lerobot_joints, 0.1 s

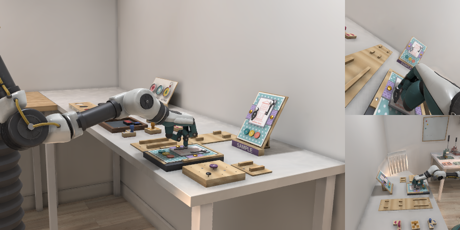R joints 12 20 92 9 -46 19, 570 -370 45, 36 1 -93, 91 -22 34, 0, tips 21 44 81, 17 48 124, 6 44 74, -10 40 66, -22 38 60. Torso joints 354. Base. Camera -246 -1261 379, 64 74 -20, 76 -65 1
{"j1.pos": 11.7, "j2.pos": 19.9, "j3.pos": 92.4, "j4.pos": 8.5, "j5.pos": -45.6, "j6.pos": 19.0, "grip.pos": 0, "thumb_x.pos": 21.4, "thumb_y.pos": 44.0, "thumb_z.pos": 80.5, "index_x.pos": 17.2, "index_y.pos": 47.6, "index_z.pos": 124.4, "middle_x.pos": 5.9, "middle_y.pos": 44.0, "middle_z.pos": 73.9, "ring_x.pos": -10.2, "ring_y.pos": 40.5, "ring_z.pos": 65.9, "little_x.pos": -22.1, "little_y.pos": 38.4, "little_z.pos": 60.1, "t1.pos": 354.5, "forward.pos": 0.0, "left.pos": 0.0, "turn_left.pos": 0.0}

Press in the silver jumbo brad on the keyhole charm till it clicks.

{"j1.pos": 11.6, "j2.pos": 19.4, "j3.pos": 90.6, "j4.pos": 8.5, "j5.pos": -44.0, "j6.pos": 18.6, "grip.pos": 0, "thumb_x.pos": 22.1, "thumb_y.pos": 44.6, "thumb_z.pos": 81.3, "index_x.pos": 16.9, "index_y.pos": 48.4, "index_z.pos": 125.0, "middle_x.pos": 5.8, "middle_y.pos": 44.0, "middle_z.pos": 73.8, "ring_x.pos": -10.2, "ring_y.pos": 39.7, "ring_z.pos": 66.4, "little_x.pos": -22.0, "little_y.pos": 38.4, "little_z.pos": 60.0, "t1.pos": 354.4, "forward.pos": 0.2, "left.pos": -0.1, "turn_left.pos": 0.0}
